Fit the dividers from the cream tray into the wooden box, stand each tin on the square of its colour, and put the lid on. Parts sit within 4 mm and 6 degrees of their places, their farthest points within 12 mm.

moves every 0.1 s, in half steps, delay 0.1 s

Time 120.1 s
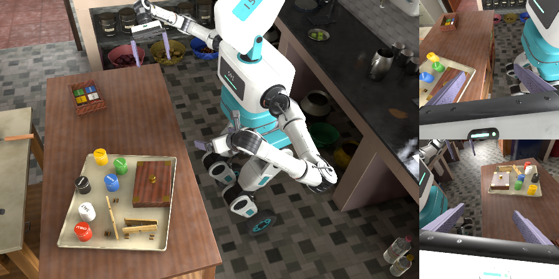C547 R446730573523555420404524488128e478736666 L511736468464565567588500547128e598733422

hold
R500496500 L500496500
R500484500e500484500 L500484500e500484500
R500468500e500468500 L500468500e500466500
R500454500e498460498 L500454500e496462499
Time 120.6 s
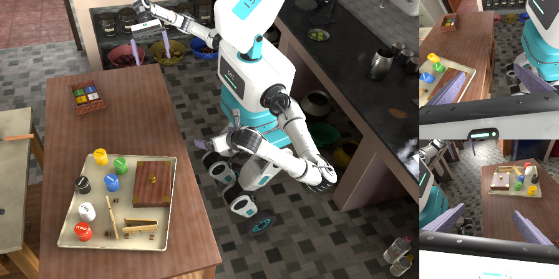C547 R446726573524555420404524488128e478733666 L511732468464565567588500547128e598729422

R500452500e495460495 L500452500e491466498
R498454500e495458497 L500454500e494462499
R500458500e500460500 L500460500e500460500
R500460500e500460500 L500462500e502460500
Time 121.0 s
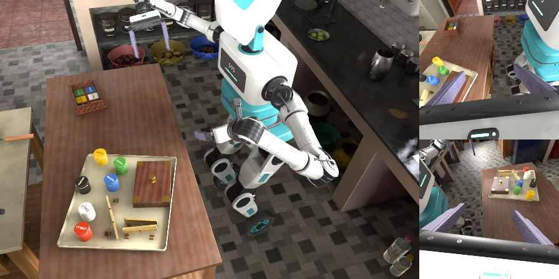C547 R446717573523555420404524488128e477726665 L511723468464565567588500547128e597723422

R500466500e500462500 L500464500e502462500
R500468500e502466500 L500466500e500466500
R500466500e502462502 L500464500e504460501
R500470500e505460505 L500472500e511454502
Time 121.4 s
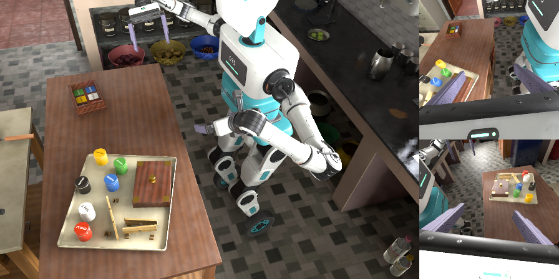C547 R446708573524555420404524488128e477715665 L511714468465565567588500547128e597712422

R500484500e507474505 L500484500e511468502
hold
hold
hold
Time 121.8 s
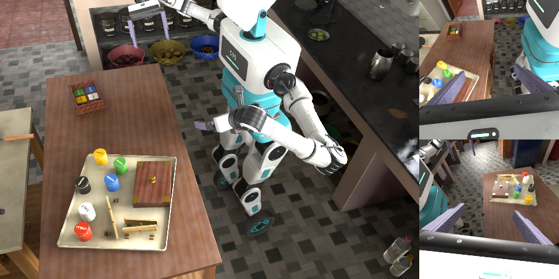C547 R446706573523555420404524488128e478712666 L511712468465565567588500547128e599708422

hold
hold
B500500503
B500500509
L500500500 B500500517
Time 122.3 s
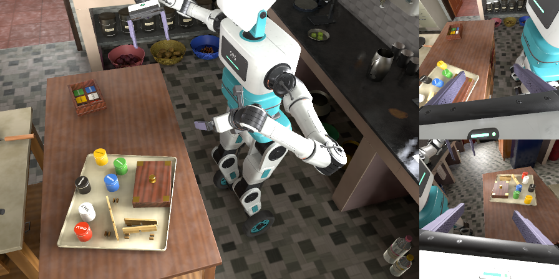C547 R446706573524555420404524488128e478712666 L511712468464565567588500547128e599708422

B500500526
R500500498 B500500534
L502500500 B500500541
B500500548
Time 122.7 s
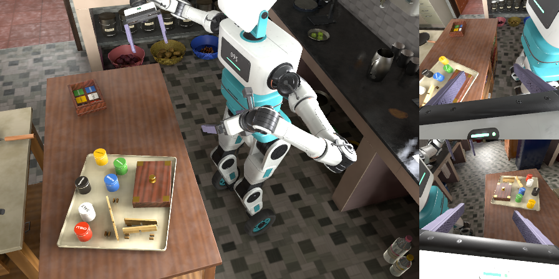C547 R445706562531555422405524479128e466712656 L519712464458565563583500555128e614708427

B500500554
R502500498 B500500560
B500500566
B500500570
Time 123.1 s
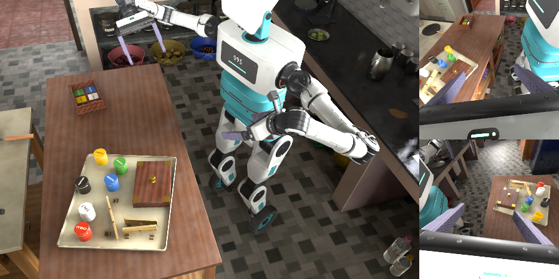C547 R446706541544555429410524463128e450712636 L536712458448565555573500569128e637708439

L502500500 B500500574
B500500577
B500500579
B500500580
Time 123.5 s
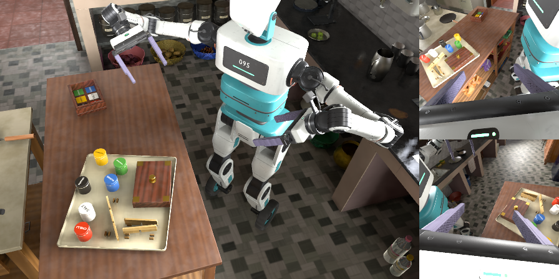C547 R452706518558555439420524446128e437712615 L557712454438565543557500582128e656708454

B500500580
B500500580
B500500578
B500500576
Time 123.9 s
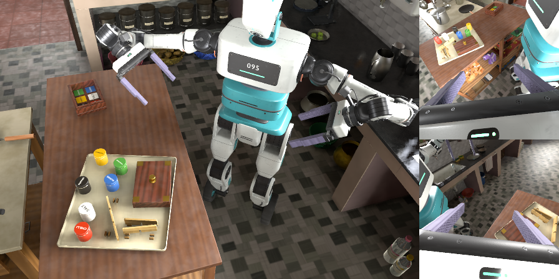C547 R465706492571555456436524427128e427712582 L582712456429565527535500594128e679708480

B500500574
B500500570
B500500565
B500500560
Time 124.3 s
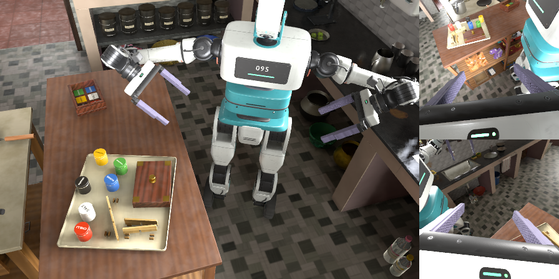C547 R484706469580555475456524413128e425712544 L607712464424565508510500599128e695708515

B500500554
B500500547
B500500540
R498500500 B500500533
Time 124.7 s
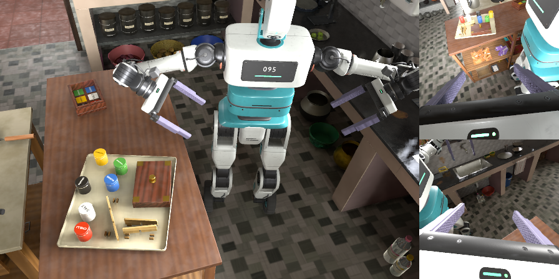C547 R498706458583555487469524408128e427712527 L620712472424565497496500600128e699708532

L498500498 B500500525
B500500517
R498500500 B500500509
B503500503
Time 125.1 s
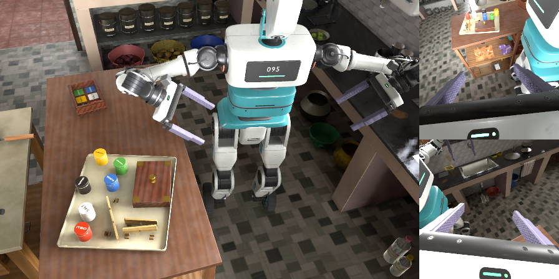C547 R506706454583555493477524406128e430712516 L626712477425565491488500599128e701708542

B512500500
R500500498 B525500500
B538500500
B548500501
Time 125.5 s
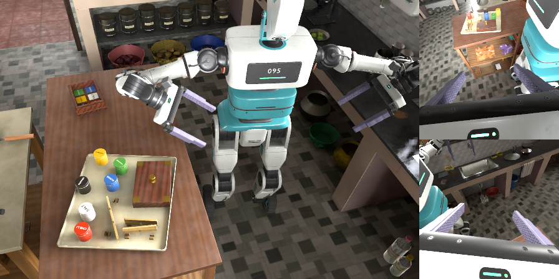C547 R506705449583555493477524406128e431712511 L627712472425565490487500599128e701708538

B556500501
B560500501
B561500501
B559500501
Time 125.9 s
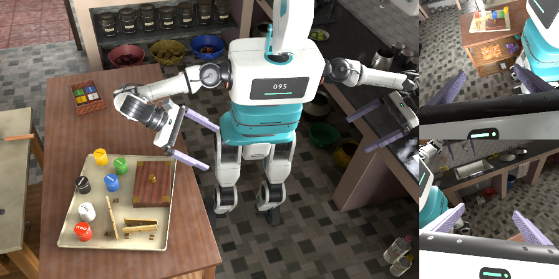C547 R509706421583555494477524406128e434712480 L630712445425565490487500599128e704708508

B554500501
B546500501
B536500500
B524500500
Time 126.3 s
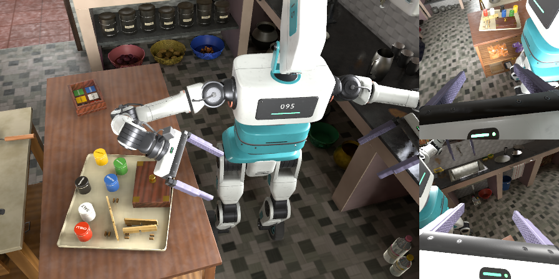C547 R512706397583555494478524406128e436712458 L633712422425565490487500599128e706708487

B511500500
B502500497
B499500490
B499500480
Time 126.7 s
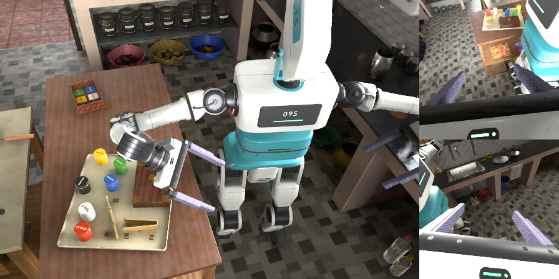C547 R512706394583555494477524406128e436712457 L633712417425565491487500599128e706708482

B500500470
L498500498 B501500461
R498500500 L498500498 B501500453
R498500500 B501500446
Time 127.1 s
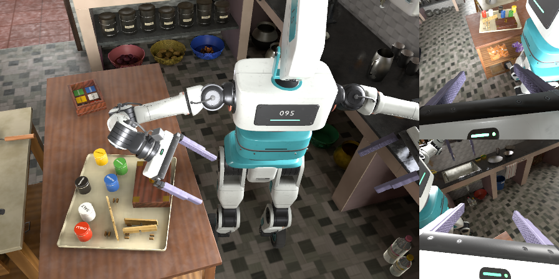C547 R502706400582555485468524409128e432712473 L624712411424565498497500600128e704708466

B500500440
B500500434
R498500502 B500500429
B500500425
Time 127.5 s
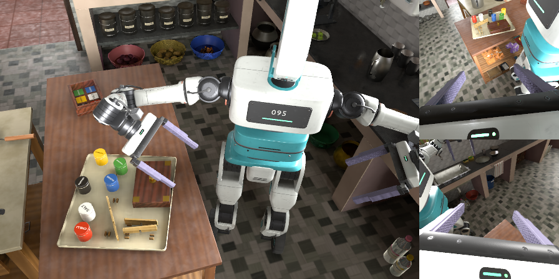C547 R484706415578555469450524417128e430712501 L606712402425565513517500599128e695709439

B500500422
B500500421
L498500500 B500500421
B500500422
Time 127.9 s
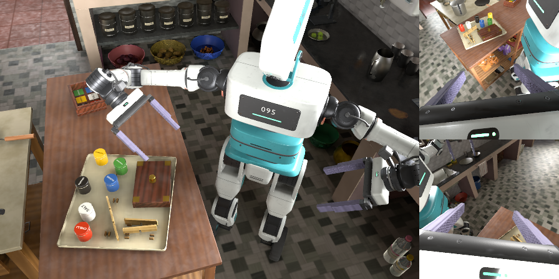C547 R467706438568555452432524431128e435712535 L582712395431565531540500592128e677709410

L500500500 B500500425
B500500428
B500500432
B500500437
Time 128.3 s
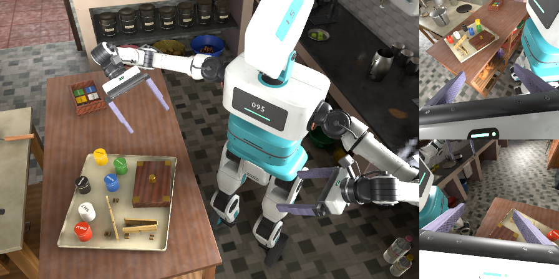C547 R457706460557555439419524446128e444712557 L561712395438565544558500581128e660709392

B500500444
B500500451
R502500498 L502500500 B500500459
B500500467
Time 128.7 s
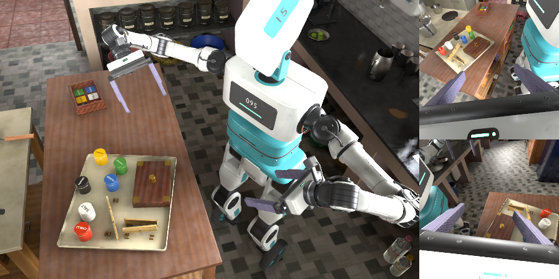C547 R452706482544555429410524463128e459712582 L542712398448565555573500569128e637709376

B500500476
B500500486
R500500498 L502500500
hold
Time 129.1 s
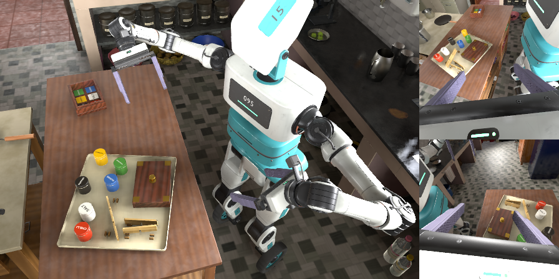C547 R451706489540555426408524469128e463712587 L536712400451565558577500564128e631708373

hold
hold
R498502498500500500460
R490516484500500502460
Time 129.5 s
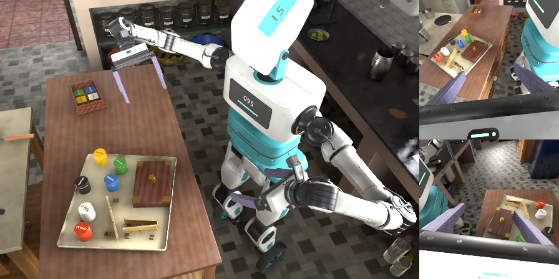C547 R451706489540555426408524468128e463712586 L536712400451565558577500564128e632708373

R480534468503500503460
R470554449503498505460
R461568437506496509460
R458574434507496511460
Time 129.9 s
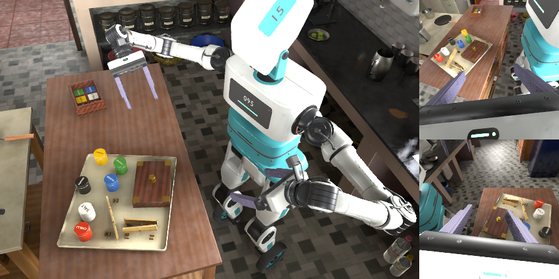C547 R446715480539558428408522468084e457719576 L536712400451565558577500564128e632708373

R458574432507498513460
R456574432507498513472
R456574434507498513500
R456576434507498513500
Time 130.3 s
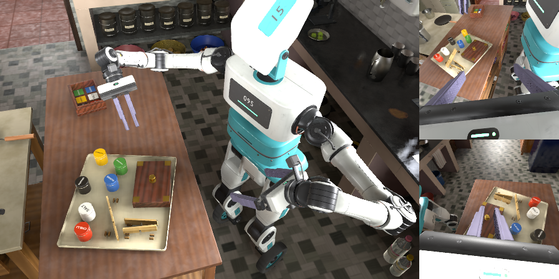C547 R436731465536565433407516466024e452725560 L536712400451565558577500564128e632708373

R454576433507498513500
R454574433507498513500
R456574432507500513500
R456574432506500515500
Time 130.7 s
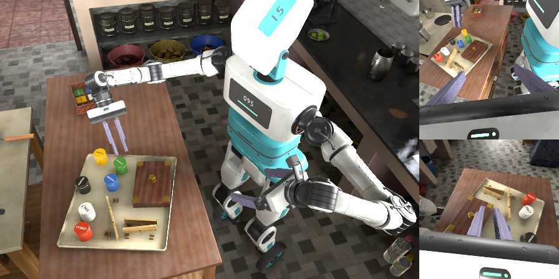C547 R427748450532571438407510464024e449728544 L536712400451565558577500564128e632708373

R454574435506498515500
R456576434507498513500
R459574438507498511500
R468564452504500509500
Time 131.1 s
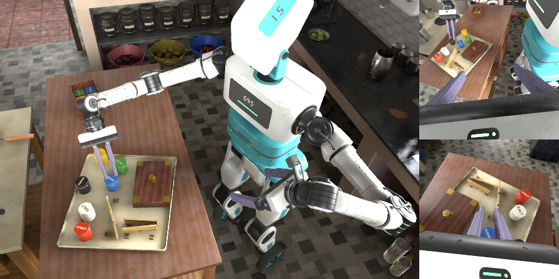C547 R418765435526577442408503462024e449727526 L536712400451565558577500564128e632708373

R480548466
R490526482
hold
hold
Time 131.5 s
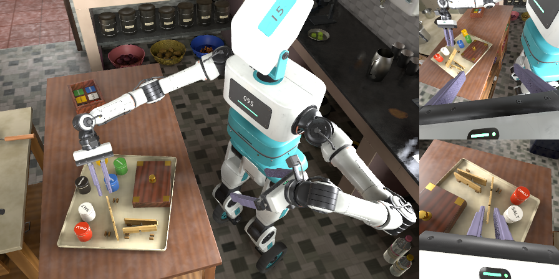C547 R414773429524579443408501462024e450727520 L536712400451565558577500564128e632708373

R498500502
hold
hold
R503520493
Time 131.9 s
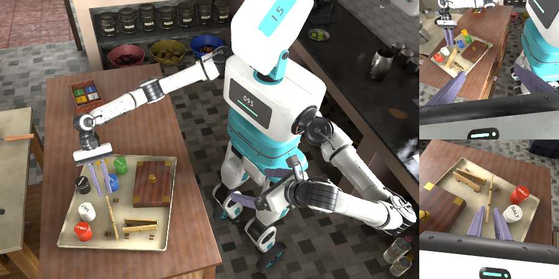C547 R414773429524579443407500462024e450727521 L536712400451565558577500564128e632708373

R505542487
R508556480
R507558478
R506548482500500502500
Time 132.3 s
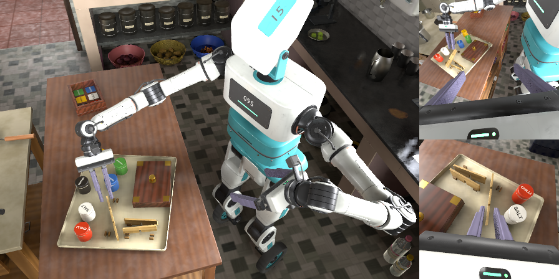C547 R415782426524579443408501462024e453730516 L536712400451565558577500564128e632708373

R506532488
R501516496
hold
hold
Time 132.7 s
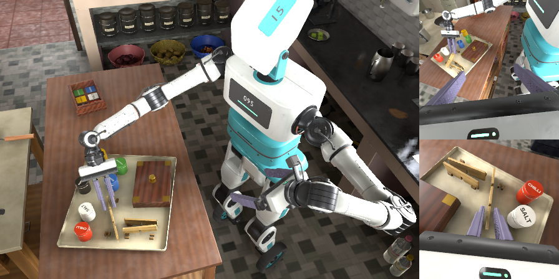C547 R416789424523579443408500462024e454731515 L536712400451565558577500564128e632708373

hold
R500500500500500500476
hold
hold
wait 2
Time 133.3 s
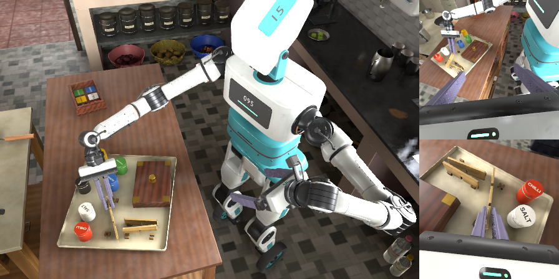C547 R416789424523579443407500462005e454731515 L536712400451565558577500564128e632708373

hold
R500488500
R500468500
R497446503500506500500
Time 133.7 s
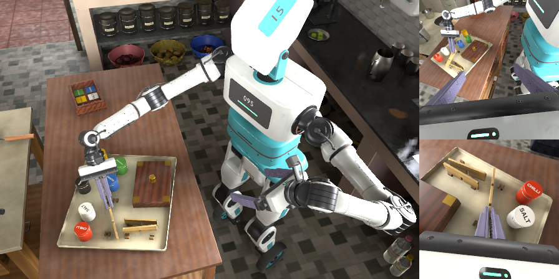C547 R416785424523579443407500462005e453731515 L536712400451565558577500564128e632708373

R494432512500514500500
R487434524500524500500
R481450535498532498500e492512565
R478468546498534498500
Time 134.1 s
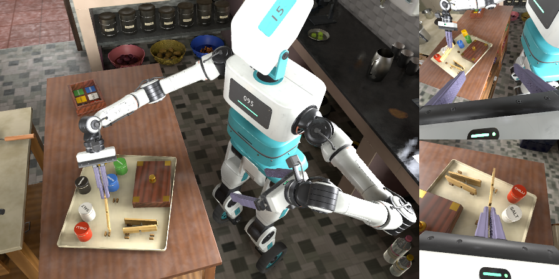C547 R413772428512579440402499479005e451731527 L536712400451565558577500564128e632708373

R475482553500536498500
R474488555500536498500
R474494555500536500500
R474500555500536500500
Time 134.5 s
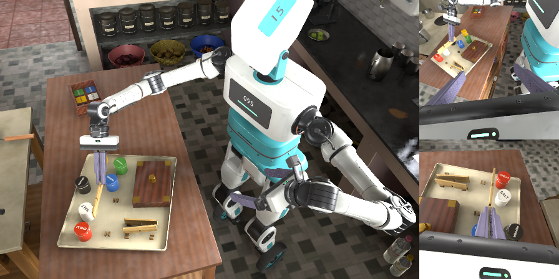C547 R407769441496579439400500507005e451732543 L536712400451565558577500564128e631708373

R474502557500536498500
R473500560500536498500
R473500560500536500500
R473500560502536500500
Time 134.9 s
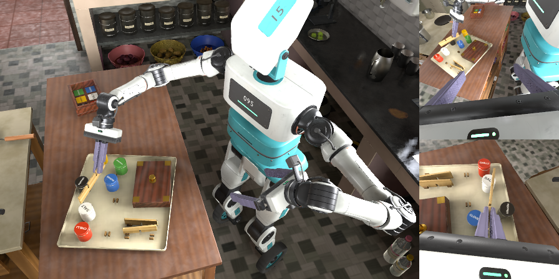C547 R401769454479579442406500534005e453732556 L536712400451565558577500564128e631708373

R475500559502536500500
R475500559500536500500
R473500560500536500500
R473502562500536500500
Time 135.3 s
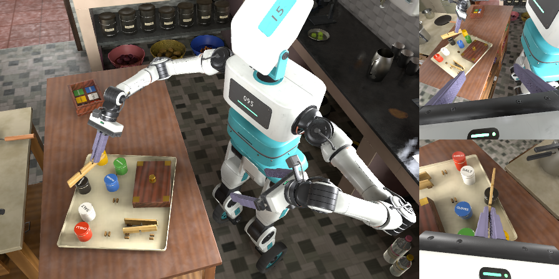C547 R396769467464579450419500559005e456730565 L536712400451565558577500564128e631708373

R475502561500536500500
R475500561500536500500
R475500563502536500500
R475500563502536500500
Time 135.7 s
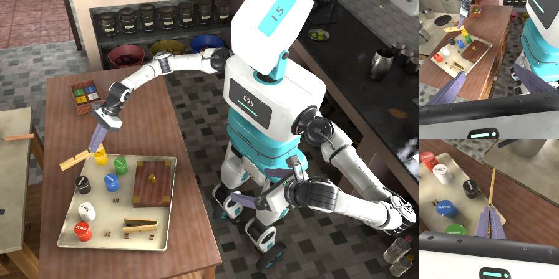C547 R390769481452579462439500579005e458728572 L536712400451565558577500564128e632708373

R475500561500536500500
R475500563500536500500
R477500563500536500500
R478500565500538500500
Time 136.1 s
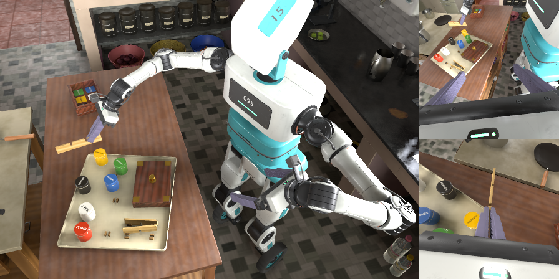C547 R385769495443579477463500593005e460727575 L536712400451565558577500564128e632708373

R477500563500536500500
R477500563502536500500
R480500564502536500500
R480500564500536500500
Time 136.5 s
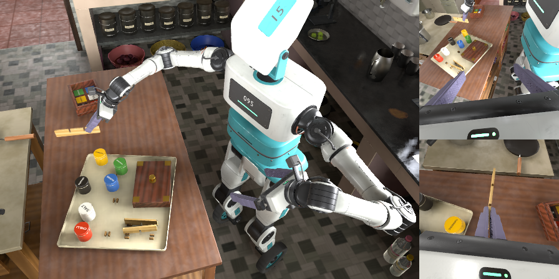C547 R380769509439579494490500599005e460726577 L536712400451565558577500564128e632708373

R478500565500536500500
R480500564502536500500
R479500562502538500500
R481500562500538500500
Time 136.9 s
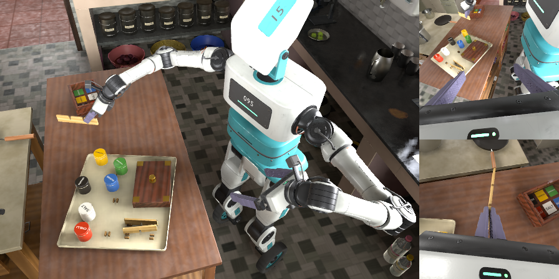C547 R375769523440579511518500598005e460726576 L536712400451565558577500564128e632708373

R482500564500536502500
R482500564500536502500
R483500561500536500500
R483500561502536500500
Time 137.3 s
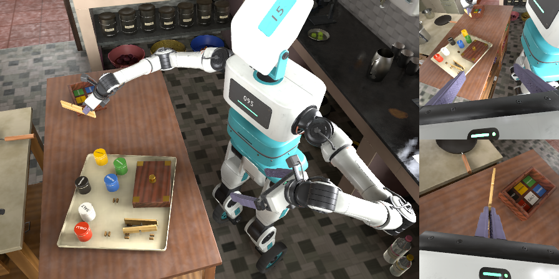C547 R372769536444579525542500591005e459726575 L536712400451565558577500564128e632708373

R484500563502536500500
R483500561500536500500e488492484
R483500561500536500500e487480489
R486500563502536502500e484478485
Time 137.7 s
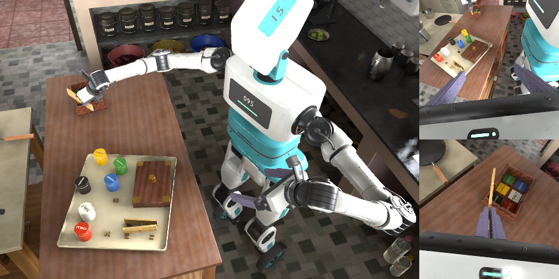C547 R367769551456580541568500573005e456725570 L536712400451565558577500564128e632708373

R485502561500536502500e485484481
R483506559500536500500e484480475
R483510561500534500500e479478470
R488506548500526502500e485482479
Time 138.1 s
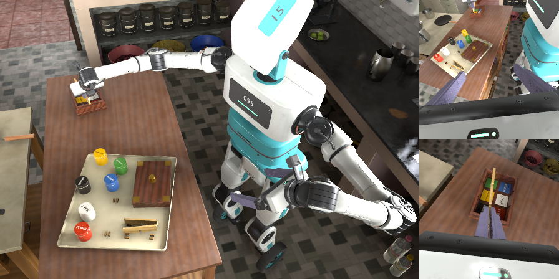C547 R364771565469579552586500552005e452720564 L536712400451565558577500564128e632708373

R495502522500512502500
R499500504
hold
hold
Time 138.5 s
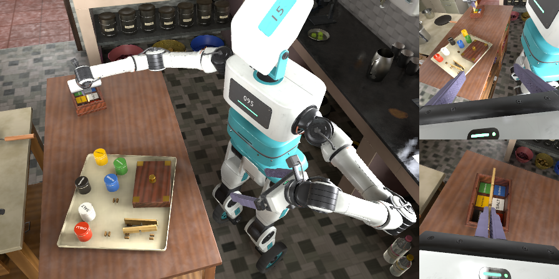C547 R363771568471579554588500547005e451719563 L536712400451565558577500564128e632708373

R495514515500504500500
R492526528500508500500
R494520520
hold
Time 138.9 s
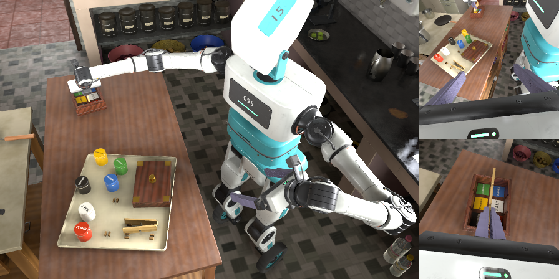C547 R362775572473579555590500544005e451720562 L536712400451565558577500564128e632708373

hold
hold
R500504500
R500508500
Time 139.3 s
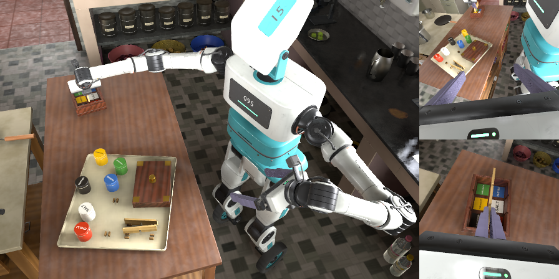C547 R362775572473579555590500544005e451720562 L536712400451565558577500564128e632708373

R500510498
R500512498
R500514500
R500516500
